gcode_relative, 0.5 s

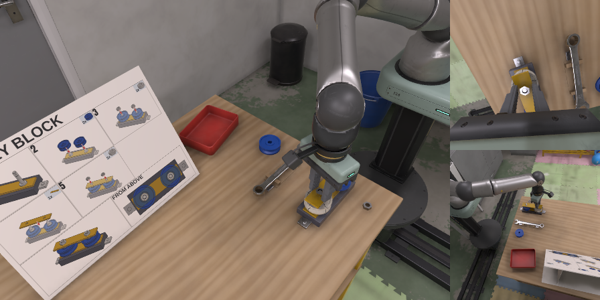R 672 37 78, 0 0 -100, -23 -97 0, 26. Camera 1095 220 662, -46 -52 -72, -70 71 -6

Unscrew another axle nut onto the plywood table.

G91 G1 X0.2 Y-0.5 Z-0.3 A0.0 B0.0 C-54.0 S26.2
